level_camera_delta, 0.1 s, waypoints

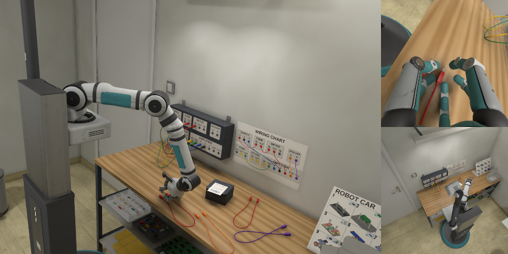R -44 897 1441, -45 64 62, 89 23 40, 42, tips 0 -29 146, 28 -9 147, 17 24 146, -17 24 146, -27 -9 147. Base. Camera 1688, 3 34 94, 100 -9 0

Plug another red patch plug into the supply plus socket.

R499504500500500500501t500500500i500500500m500500500r499501500l497501500 B500500500
